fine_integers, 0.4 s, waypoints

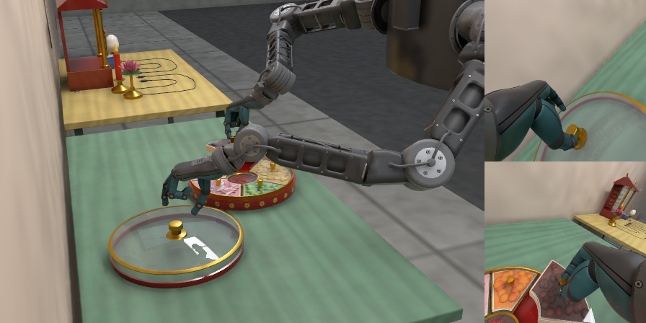R 475 -282 107, 30 13 -94, 52 -86 5, 3, tips 15 33 124, 16 59 125, 7 45 63, -10 42 56. L 715 95 104, 33 -8 -94, -88 34 -33, 33, tips 15 -14 124, 15 -80 125, 6 -43 74, -10 -40 66. Base. Camera 903 1156 648, -28 -88 -38, -95 31 -3
47512,-28222,10719,-29378,-8298,-5169,344,1515,3320,12405,1578,5861,12482,654,4467,6338,-987,4233,5603,71509,9509,10380,-16395,23799,-3749,3327,1498,-1360,12417,1486,-8047,12506,601,-4327,7415,-983,-4030,6578,0,0,0

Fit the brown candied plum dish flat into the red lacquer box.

47738,-25152,9844,-29167,-8629,-5087,0,1626,4600,12019,1828,4609,11988,649,4472,6335,-982,4152,5650,73365,10561,8879,-18427,22632,-3612,3343,1508,-1336,12416,1486,-8065,12508,573,-4350,7390,-984,-4066,6603,-8,0,0
